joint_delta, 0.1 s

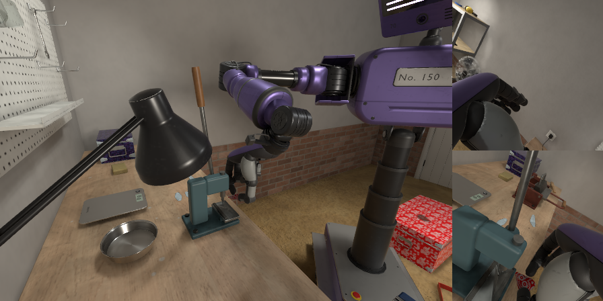R joints 103 67 -115 110 -103 110 -2, 581 -688 64, 13 -11 -99, -68 -74 -1, 15, tips 29 54 196, 30 110 198, 11 78 111, -17 75 99, -39 73 89. L joints 81 28 -38 120 -130 78 -69, 727 4 658, 24 -90 -35, -97 -23 -8, 168, tips 26 19 216, 37 -182 218, 7 -183 219, -22 -184 213, -49 -181 180. Torso joints 503. Camera 1214 -529 459, -90 -29 -32, -30 95 -1

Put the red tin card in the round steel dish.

R530575472573423465444485t501505498i501496498m500500500r499500499l501500500 L496501499502497498501500t500500500i500500500m500500500r500500500l500500500 T503
